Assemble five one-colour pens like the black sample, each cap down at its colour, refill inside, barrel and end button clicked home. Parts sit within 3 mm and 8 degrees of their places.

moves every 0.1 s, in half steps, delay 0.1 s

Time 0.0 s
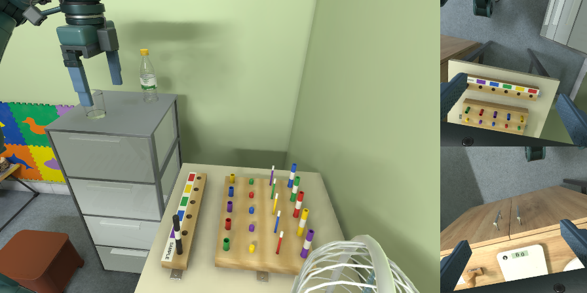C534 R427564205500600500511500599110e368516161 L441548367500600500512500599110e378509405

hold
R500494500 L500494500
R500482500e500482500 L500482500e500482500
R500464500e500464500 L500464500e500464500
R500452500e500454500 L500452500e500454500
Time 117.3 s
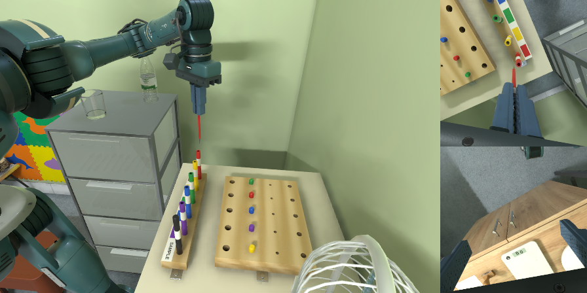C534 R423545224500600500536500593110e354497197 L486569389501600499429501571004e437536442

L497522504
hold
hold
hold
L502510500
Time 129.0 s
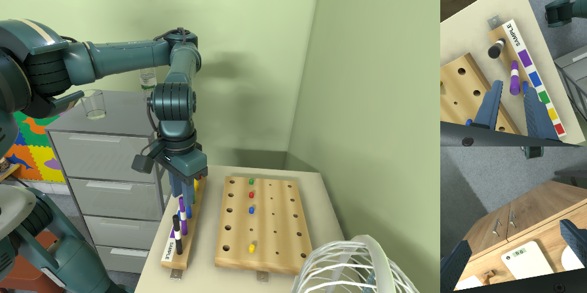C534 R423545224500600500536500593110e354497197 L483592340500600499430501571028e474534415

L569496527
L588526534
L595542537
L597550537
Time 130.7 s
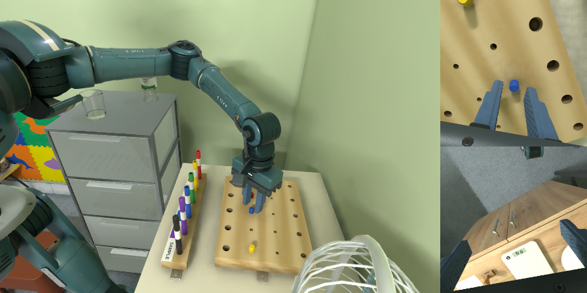C534 R423545224500600500536500593110e354498197 L522618355500600499430501571021e476543412

L500510500
hold
hold
L500500500500500500479
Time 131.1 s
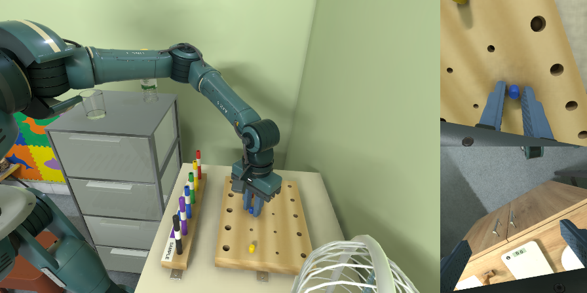C534 R423545224500600500536500593110e354498197 L522620355500600499429501571021e476543412

hold
hold
hold
hold
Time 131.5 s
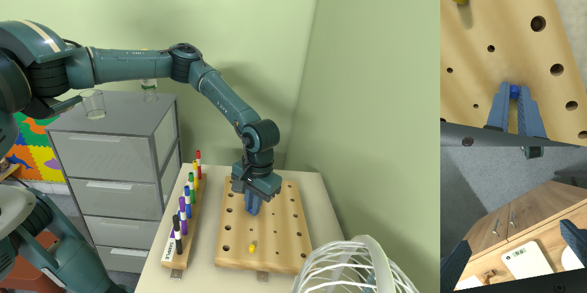C534 R423545224500600500536500593110e354498197 L522620355500600499429501571011e476543412

hold
L494468499
L482436497
L456420495
L432422496
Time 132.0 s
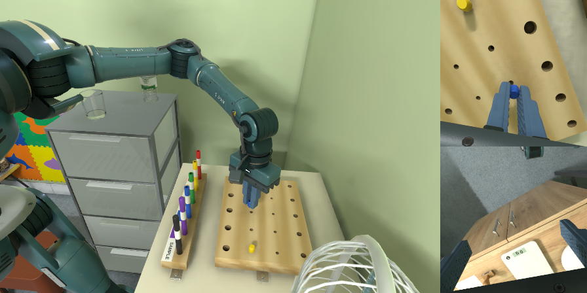C534 R423545224500600500536500593110e354498197 L517609354501600499430501571011e474540415

L416426495
L408434494
L404438493
L402444493e476480523
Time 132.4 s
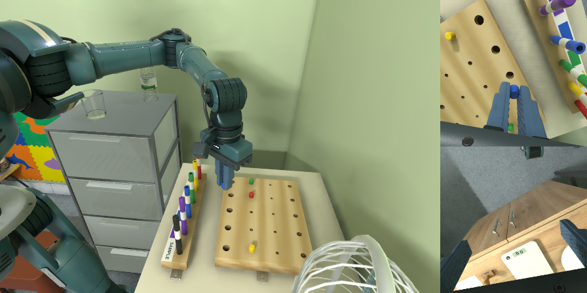C534 R423545224500600500536500593110e354498197 L499594353501600499430502571011e468536423

L410456492
L424474494
L452502495
L476524496
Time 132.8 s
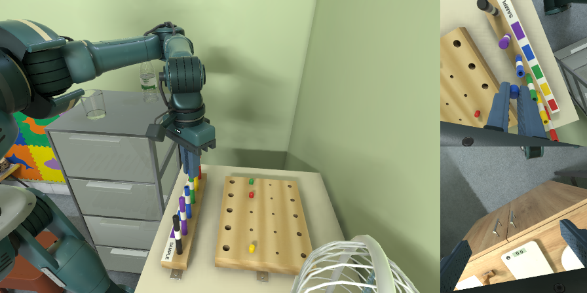C534 R423545224500600500536500593110e354498197 L483589352501600499429501571011e465534426

L492524499
hold
hold
hold
L502508500
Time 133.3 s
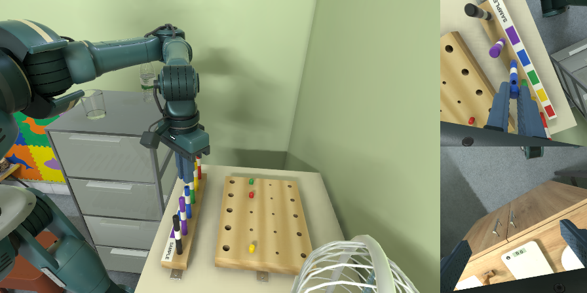C534 R423545224500600500536500593110e354498197 L482592352500600499429501571011e465535426

L502514502
L500516502
L500512500
L500510498
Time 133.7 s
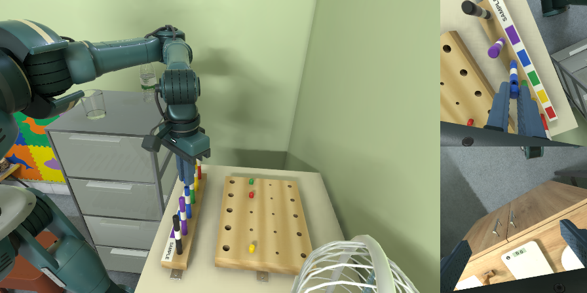C534 R423545224500600500536500593110e354498197 L482594352500600499429501571011e465535426

L500510500
L500512500
L500514500
hold
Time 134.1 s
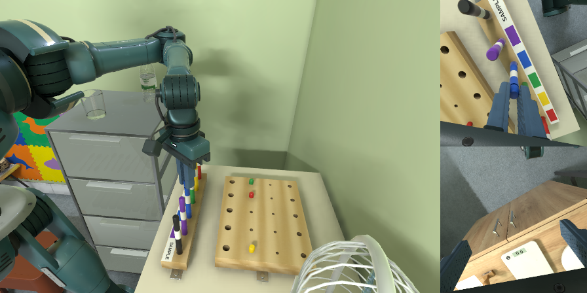C534 R423545224500600500536500593110e354498197 L482597352500600499429501571011e465536426

hold
hold
hold
L500510500
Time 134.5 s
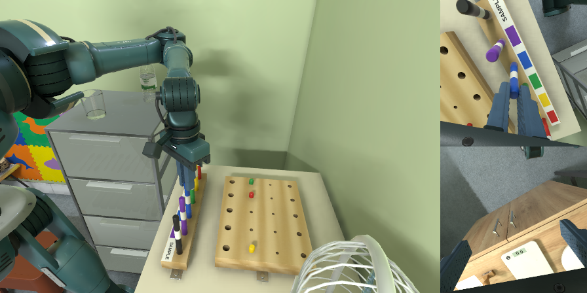C534 R423545224500600500536500593110e354498197 L483597352500600499429501571011e465536426

L500518500
L498522502
L500522502
L500524502
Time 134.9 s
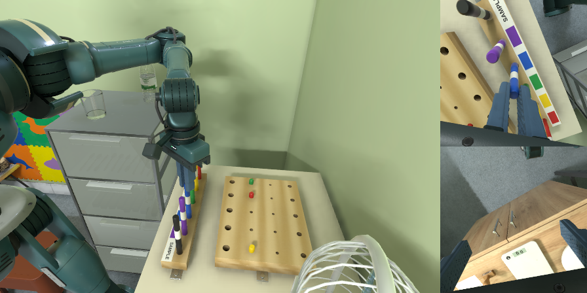C534 R422545224500600500536500593110e354498197 L483597352501600498430502571011e465536425

L499522504
L497512504
L497502504
L500494502
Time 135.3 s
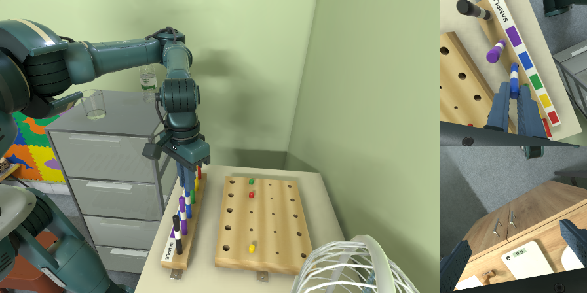C534 R423545224500600500536500593110e354498197 L483597352500600499430501571011e465536426

L500488500
L500488500
hold
hold
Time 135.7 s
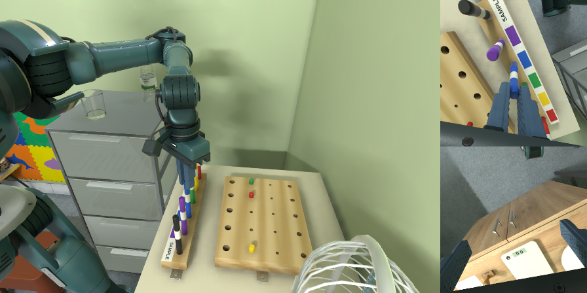C534 R423545224500600500536500593110e354498197 L482596352500600499429501571011e465536426

L500500500
hold
L500506500
L500512500500500500517
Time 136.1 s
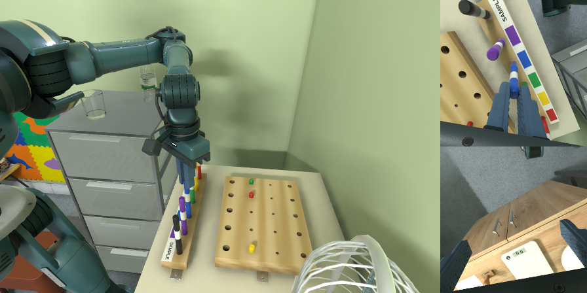C534 R423545224500600500536500593110e354498197 L482596352500600499429501571011e465536426

L500510500
hold
hold
hold
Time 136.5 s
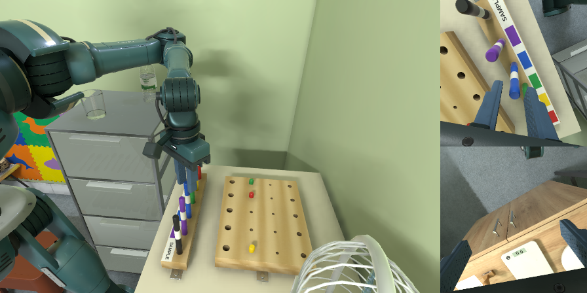C534 R423545224500600500536500593110e354498197 L483597352500600499429501571028e465536426

hold
hold
L504478503
L513458510
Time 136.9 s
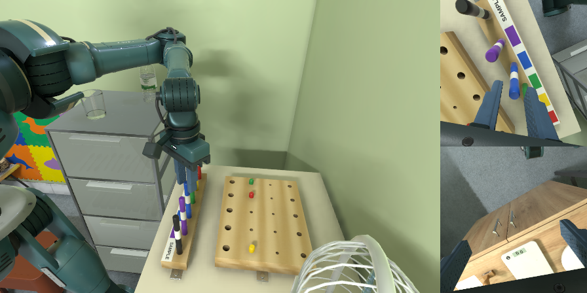C534 R423545224500600500536500593110e354498197 L482597352500600499429501571028e465536426

L534468526
L555496539
L571520551
L580532557
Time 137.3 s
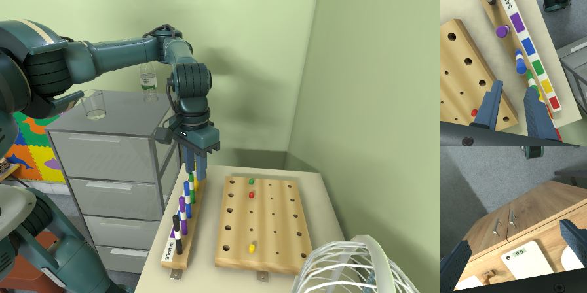C534 R423545224500600500536500593110e354498197 L491592358500600499429501571028e462536429

L584536562e495502507
L584536562e497502504
L584536562e505502497
L580538559
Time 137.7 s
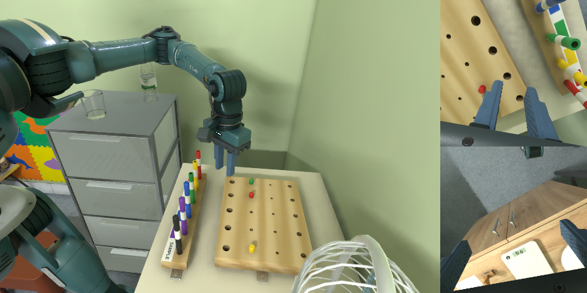C534 R423545224500600500536500593110e354498197 L509600371500600499429501571028e461537429

L575542552
L564548544
L538548526
L515542510
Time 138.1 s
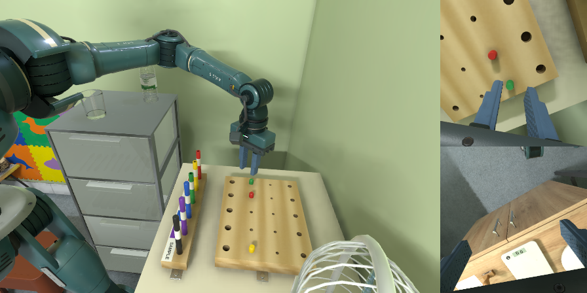C534 R423545224500600500536500593110e354498197 L523609382500600499429501571028e464539426

L504526501
hold
hold
hold
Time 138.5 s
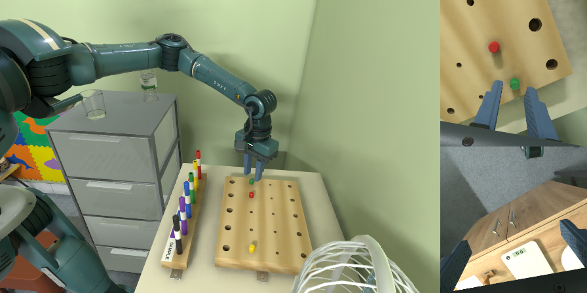C534 R423545224500600500536500593110e354497197 L524614382500600499430501571028e465540425

hold
L500516502
L500530502500500500493
L500532502
L500522500
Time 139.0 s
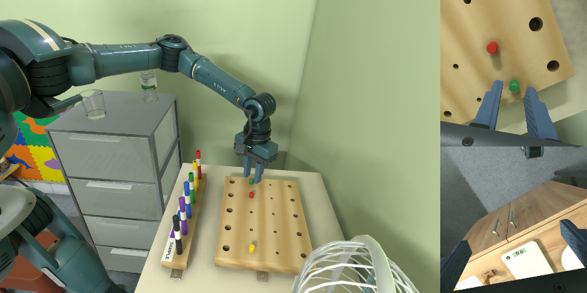C534 R423545224500600500536500593110e354497197 L524617383500600499429501571026e465541425

hold
hold
L500500500
L500500500500500500479
